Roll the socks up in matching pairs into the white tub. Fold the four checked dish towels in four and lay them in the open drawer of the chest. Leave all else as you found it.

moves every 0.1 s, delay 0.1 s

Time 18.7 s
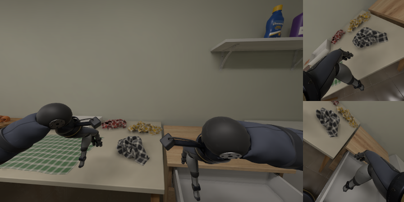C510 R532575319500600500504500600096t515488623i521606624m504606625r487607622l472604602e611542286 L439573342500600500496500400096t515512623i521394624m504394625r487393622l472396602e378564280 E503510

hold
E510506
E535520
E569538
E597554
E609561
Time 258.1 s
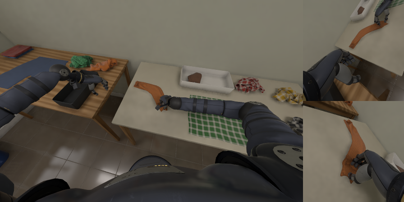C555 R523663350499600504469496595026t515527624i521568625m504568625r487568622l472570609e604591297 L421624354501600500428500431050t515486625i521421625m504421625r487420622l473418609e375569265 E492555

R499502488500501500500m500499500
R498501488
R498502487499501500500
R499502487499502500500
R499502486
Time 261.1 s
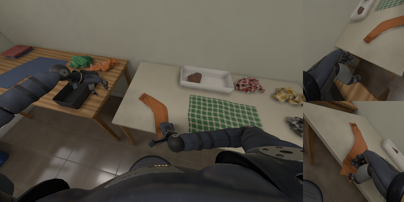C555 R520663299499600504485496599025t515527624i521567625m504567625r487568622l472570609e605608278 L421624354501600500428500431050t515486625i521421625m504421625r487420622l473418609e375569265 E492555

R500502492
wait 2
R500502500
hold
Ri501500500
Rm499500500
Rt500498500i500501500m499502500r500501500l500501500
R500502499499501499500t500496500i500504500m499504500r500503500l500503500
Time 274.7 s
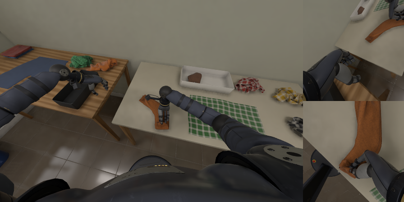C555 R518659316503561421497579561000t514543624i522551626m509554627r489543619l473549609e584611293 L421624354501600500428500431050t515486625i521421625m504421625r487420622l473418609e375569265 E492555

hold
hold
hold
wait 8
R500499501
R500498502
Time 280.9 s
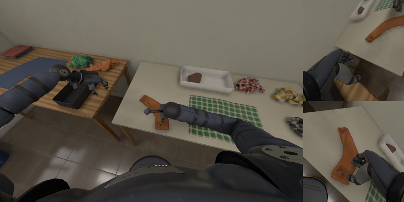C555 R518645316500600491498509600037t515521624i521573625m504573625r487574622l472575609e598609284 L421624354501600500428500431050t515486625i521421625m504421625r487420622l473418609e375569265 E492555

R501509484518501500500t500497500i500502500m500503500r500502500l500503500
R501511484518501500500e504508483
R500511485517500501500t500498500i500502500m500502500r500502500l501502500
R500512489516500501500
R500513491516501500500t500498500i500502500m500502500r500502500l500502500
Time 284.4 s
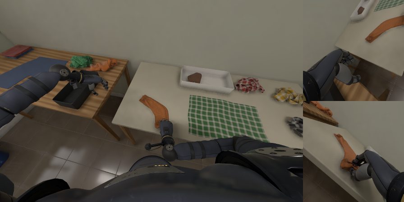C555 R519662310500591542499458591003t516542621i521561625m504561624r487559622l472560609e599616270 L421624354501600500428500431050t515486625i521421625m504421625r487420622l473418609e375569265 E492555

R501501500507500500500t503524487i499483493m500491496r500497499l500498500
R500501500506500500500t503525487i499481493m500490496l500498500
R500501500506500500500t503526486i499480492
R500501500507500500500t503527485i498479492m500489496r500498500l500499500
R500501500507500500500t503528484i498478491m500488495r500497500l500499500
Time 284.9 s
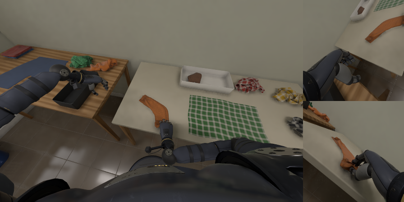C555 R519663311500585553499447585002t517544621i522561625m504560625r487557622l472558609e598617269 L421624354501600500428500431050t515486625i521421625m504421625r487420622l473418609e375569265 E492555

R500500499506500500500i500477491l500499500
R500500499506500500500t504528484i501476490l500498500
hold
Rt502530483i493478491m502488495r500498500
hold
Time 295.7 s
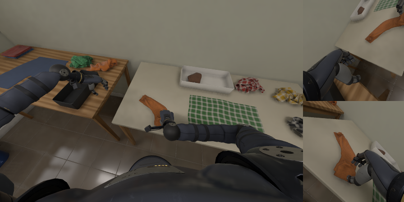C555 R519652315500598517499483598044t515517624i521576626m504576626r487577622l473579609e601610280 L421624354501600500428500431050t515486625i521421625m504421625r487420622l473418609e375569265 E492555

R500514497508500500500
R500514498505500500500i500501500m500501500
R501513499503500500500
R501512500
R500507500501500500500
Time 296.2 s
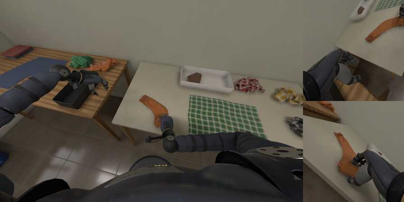C555 R519660313500595531499469595047t515516624i521578626m504578626r487578622l472580609e600614274 L421624354501600500428500431050t515486625i521421625m504421625r487420622l473418609e375569265 E492555

hold
R500500500
hold
Rt500501500i500499500m500499500r500497500l500497500
R500501501497500500500t500505500i500497500m500498500r500494500l500494500
R499501501495500501500t500503500m500497500r500498500l500498500
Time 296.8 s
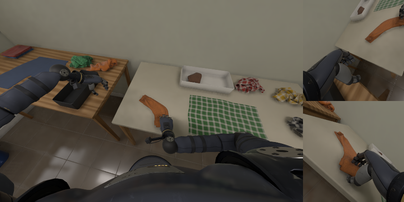C555 R519662313500595531499469595046t515517624i521577626m504578626r487577622l472579609e600614274 L421624354501600500428500431050t515486625i521421625m504421625r487420622l473418609e375569265 E492555

R499501502494500501500t500508499i500496499m500497499r500496500l500496500
R500502502495500500500t501515497i500491498m500495498r500496500l500496500
R500501502496500500500t500501500i500498500m500498500r500499500l500499500
R500501502t500505500i500496500m500497500r500496500l500496500
Rt501513497i500492499m500495500r500496500l500496500
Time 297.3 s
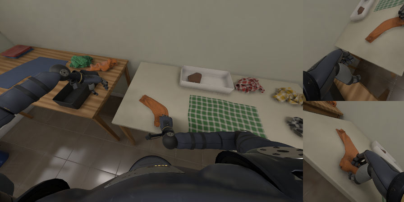C555 R519662314499597523499477597030t515527623i521571625m504573625r487572622l472574609e600613275 L421624354501600500428500431050t515486625i521421625m504421625r487420622l473418609e375569265 E492555

R500501501502500500500t503527491i500485496m500491498
R500500501503500500500t503528489i499484496m500490498r500496500l500496500e499500502
R500500501503500500500t501516494m500492498r500495500l500495500
R501500502502500500500t501507498i499492499r500495500l500495500
R501501502502500500500t501505499m500496500r500495500l500495500
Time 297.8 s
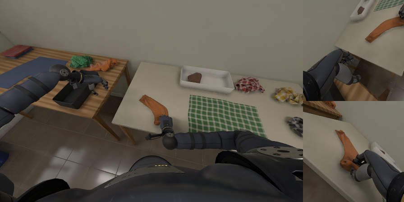C555 R519662315499596527499473596004t516544619i520562624m504563623r487564622l472566609e600613275 L421624354501600500428500431050t515486625i521421625m504421625r487420622l473418609e375569265 E492555

R500501502503500500500t500504499r500496500l500496500
R500501501504500500500t500506498i500492498m500496500r500496500l500496500
R500501501505501500500t500506498
R500501501506501500500t501509497i500491497m500496499
R500501502506500500500t502516493i500486495m501494498r500498500l500499500
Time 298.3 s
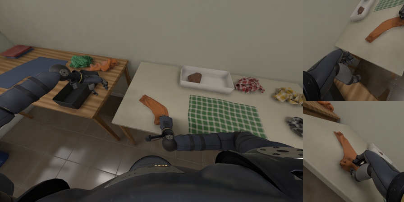C555 R519662316500594533500467594004t516542621i520561625m504561624r487559622l472560609e600614275 L421624354501600500428500431050t515486625i521421625m504421625r487420622l473418609e375569265 E492555

R500501501506500500500t502521490i500484494m501492497
R500501501507500500500t503525487i500481493m501491497l500499500
R500501500507500500500t503525486i499480492m500490496l501499500
R500501500506500500500t503525486i498479492r500498500l501498500
R500501500506500500500t502526485i498478491m500489495
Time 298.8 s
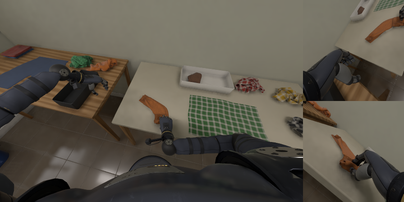C555 R519663317500589545500455589002t517545620i522562625m504561625r487557622l472559609e599615273 L421624354501600500428500431050t515486625i521421625m504421625r487420622l473418609e375569265 E492555

R500501500507500500500i499477491l500498500
R500501500506500500500m501488495r501498499
R500500500504500500500
Rt503527485l500499500
Ri499476490
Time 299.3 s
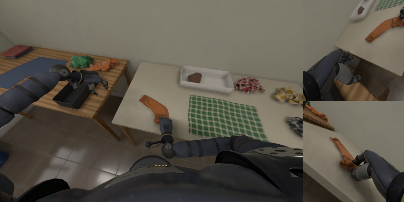C555 R519663317500585553500447585002t517545620i521562626m504560625r488555622l473557609e598616271 L421624354501600500428500431050t515486625i521421625m504421625r487420622l473418609e375569265 E492555

Rm500488495
Rr500498500l500499500
Rm500487495
Rt502528484
hold
Ri495476490m501487494l500499500
hold
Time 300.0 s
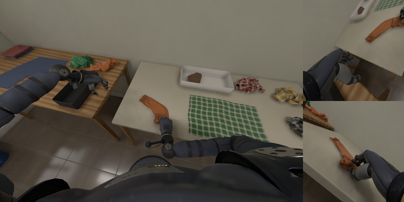C555 R519663317500585553500447585001t519545621i525561626m503560626r488554622l472555609e598616271 L421624354501600500428500431050t515486625i521421625m504421625r487420622l473418609e375569265 E492555

Rr500498500
Rt501529484m502486494
hold
R500499500499500500500l500499500
R500495501497499500500t501530483e503496506
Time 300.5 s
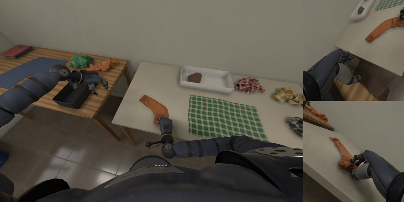C555 R519663317500585553500447585000t520545621i529560626m505560626r488553622l472554609e598616271 L421624354501600500428500431050t515486625i521421625m504421625r487420622l473418609e375569265 E492555

R500491501495499500500e504494507
R500490501495500500500i490477490r500499500e504495505
R500491501495500500500
R500491501495500500500
R500491501493499500500m500486493r500499499l500499500
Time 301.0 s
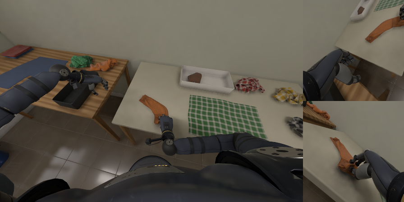C555 R519658317499589545499455589000t518545621i529559626m505559626r488552622l472554609e600614274 L421624354501600500428500431050t515486625i521421625m504421625r487420622l473418609e375569265 E492555

R500492502491499500500t502529483
R501493503490500500500r500499500
R501493504488500500500
R500492505487500500500
R500493506487499500500
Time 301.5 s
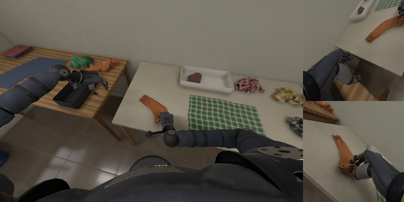C555 R519655318499596528498472596000t517546621i529558626m504559626r488551622l472553609e601612277 L421624354501600500428500431050t515486625i521421625m504421625r487420622l473418609e375569265 E492555

R500494507486499499500e500491515
R500494508485499499500e498491517
R499494509485500500500e497492515
R500496509484500500500e497492514
R500498509484499500500
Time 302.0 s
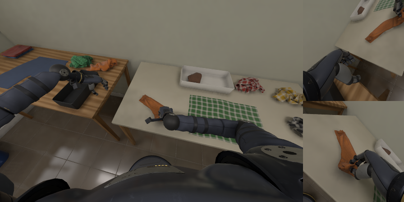C555 R519652321500600501497499600000t517545621i529558626m504559626r488551622l472553609e601608284 L421624354501600500428500431050t515486625i521421625m504421625r487420622l473418609e375569265 E492555

R500500510484498499500
R499500511483498499500
R499501512483498499500t503530482
R500501512484499499500
R500501511485499499500
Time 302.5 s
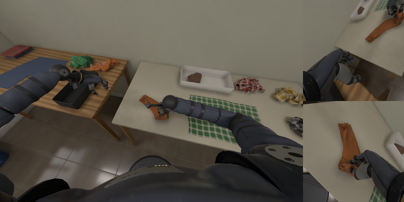C555 R519652326502595470495530595000t517545622i529557626m504558626r488551622l472553609e597604291 L421624354500600500428500431050t515486625i521421625m504421625r487420622l473418609e375569265 E492555

R499502511485498500500
R499503511485498500500
R499502510486499499500
R499502509488499499500
R499503508488498499500
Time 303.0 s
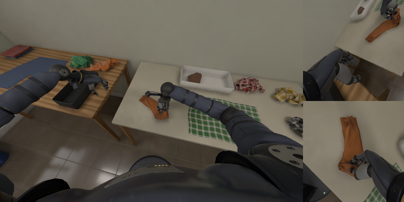C555 R518653330504584445493555583000t517545622i529557625m504558625r488551622l472553609e590602298 L421624354500600500428500431050t515486625i521421625m504421625r487420622l473418609e375569265 E492555

R499504508489498499500
R500505507490498499500
R500506506490498499500
R499506505491499499500
R499506505492499499500
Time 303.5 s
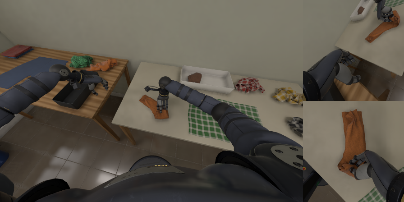C555 R518655334508571430491571570000t517545622i529557625m504558625r488551622l472553609e583601303 L421624354500600500428500431050t515486625i521421625m504421625r487420622l473418609e375569265 E492555

R499506505492499499500
R500506505492499499500
R500505504494499499500
R499502502497499499500i491479491
hold
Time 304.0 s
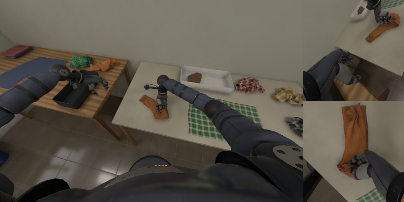C555 R518657336510560421492580560000t517545622i528557625m504558625r488551622l472553609e575601306 L421624354501600500428500431050t515486625i521421625m504421625r487420622l473418609e375569265 E492555

Ri493478490
Ri497476489
hold
hold
R500500502
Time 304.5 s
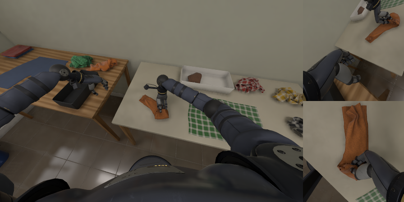C555 R518657336511560421492580560000t515545621i523559626m504558625r488551622l472553609e575601306 L421624354501600500428500431050t515486625i521421625m504421625r487420622l473418609e375569265 E492555

R500500503499499500500
R499500504499498500500
R499501504499498500500
R500501505500498500500
R500500505500498500500
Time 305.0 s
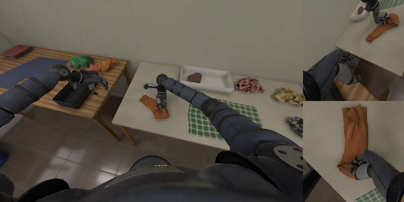C555 R517657338513559420490581558000t515545621i523559626m504558625r488551622l472553609e573600307 L421624354501600500428500431050t515486625i521421625m504421625r487420622l473418609e375569265 E492555

R499500504
R499500503499499500500
hold
hold
hold
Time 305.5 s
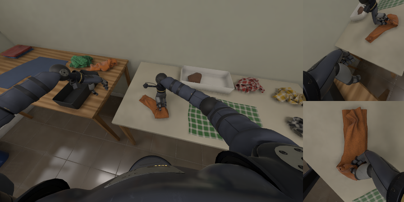C555 R517657339514558420489581557000t515545621i523559626m504558625r488551622l472553609e570599308 L421624354501600500428500431050t515486625i521421625m504421625r487420622l473418609e375569265 E492555

R501499500t505529483
Rt503518491i497484493m501492496r500503500l500503500
R500498501t501499500i498495497m500499499r500508500l500505500
R500498502t500489503i499501499m500502500l500508500
R500498502t500483503i500506499m500507500r500508499l500510500
R500498501t500484502i500507500m500508500r500508500l500509500
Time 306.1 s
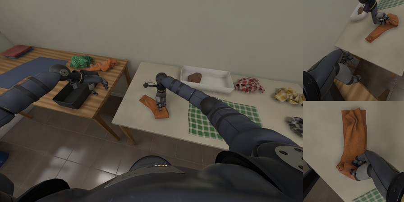C555 R517657340514558420489581557010t515536624i521560625m504560625r488559622l472561609e570599309 L421624354501600500428500431050t515486625i521421625m504421625r487420622l473418609e375569265 E492555

Rt500491501m500505500l500506500
Rt500498500i500501500m500501500
Rt500502500
Ri500499500
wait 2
R499499503
R498498507
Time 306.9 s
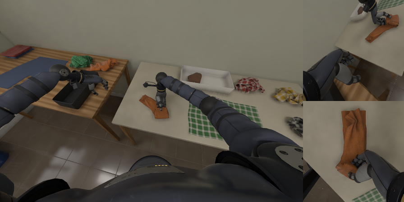C555 R517656340514558420489581557021t515529625i521565625m504565625r488565622l472566609e570599309 L421624354501600500428500431050t515486625i521421625m504421625r487420622l473418609e375569265 E492555

R498497509
R498496510
R498495510
R498493509501499500500
R498491508504499500500
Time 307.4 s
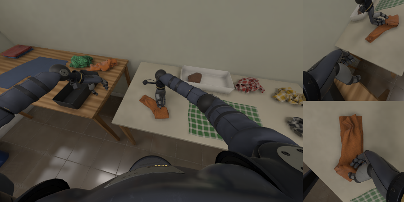C555 R516655345514558420489581557021t515529625i521564625m504565625r488565622l472566609e566596311 L421624354501600500428500431050t515486625i521421625m504421625r487420622l473418609e375569265 E492555

R498490507507500501500
R499489505509500502500e514496500
R500488504510500502500
R500487503509500502500
R500488502508500501500
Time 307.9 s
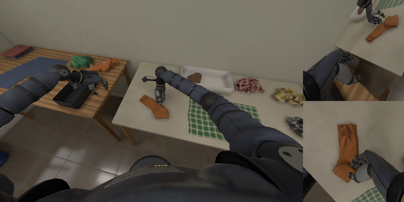C555 R515650349514569428487573567021t515529625i521564625m504565625r488565622l472566609e571594312 L421624354501600500428500431050t515486625i521421625m504421625r487420622l473418609e375569265 E492555

R500490501507500501500
R500491500506500501500
R500494499
hold
hold
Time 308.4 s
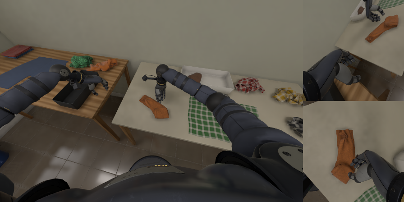C555 R515645350512577437486564575021t515529625i521564625m504565625r488565622l472566609e576594311 L421624354501600500428500431050t515486625i521421625m504421625r487420622l473418609e375569265 E492555

hold
R501500499500501500500 L501500500 B501500501
R502500497 L503500498 B502500503
R503500495 L504500497500501500500 B505500506
R504500493 L504500495 B507500509
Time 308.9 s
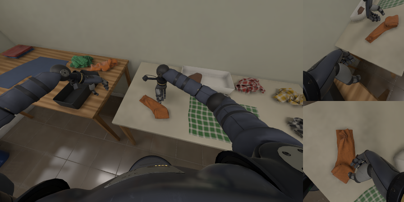C555 R516645349512577437486564575021t515529625i521564625m504565625r488565622l472566609e576594310 L422624353501600500428500431050t515486625i521421625m504421625r487420622l473418609e375569265 E492555

R506501491500501500500 L505500494500501500500 B510500512
R509501488500502500500 L508500493500501500500 B511500514
R511500487500502500500 L511500493500502500500 B513500516
R513500485500502500500 L514500493500503500500 B514500517
R514500484500503500500 L516500493500503500500 B515500518
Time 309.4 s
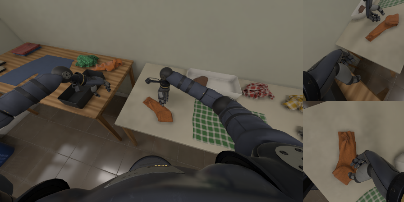C555 R520645343510577437488564576021t515529625i521564625m504565625r488565622l472566609e583596306 L426624350500600500426500433050t515486625i521421625m504421625r487420622l473418609e374569264 E492555

R516500483499503500500 L517500493500503500500 B515500518
R516499484499503500500 L517500493500503500500 B515500519
R516500484500503500500 L517500494500503500500 B515500518
R516500484500503500500 L516499495500503500500 B514500516
R515500485499503500500 L516499496500503499500 B512500514
